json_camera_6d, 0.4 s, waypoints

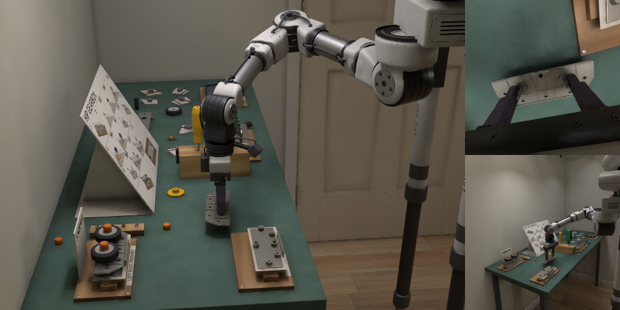R -27 104 1532, 2 91 40, 1 40 -91, 78. Base. Camera 781, -1 -91 -41
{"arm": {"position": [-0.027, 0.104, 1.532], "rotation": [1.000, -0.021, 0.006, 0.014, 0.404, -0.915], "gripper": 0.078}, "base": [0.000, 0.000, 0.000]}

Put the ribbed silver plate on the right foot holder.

{"arm": {"position": [-0.032, 0.085, 1.473], "rotation": [0.893, -0.200, 0.402, 0.449, 0.356, -0.820], "gripper": 0.068}, "base": [0.000, 0.000, 0.000]}
